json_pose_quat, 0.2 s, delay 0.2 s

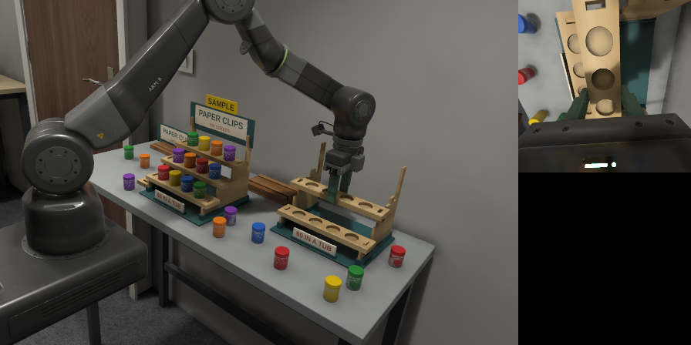R 581 -328 943, 0 1 -100, 100 2 0, 49. Base. Camera -256 -732 1358, 73 57 -38, 64 -76 9
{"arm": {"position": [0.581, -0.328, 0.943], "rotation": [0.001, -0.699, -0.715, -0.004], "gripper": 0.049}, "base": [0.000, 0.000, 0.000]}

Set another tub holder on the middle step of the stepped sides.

{"arm": {"position": [0.587, -0.328, 0.939], "gripper": 0.038}}
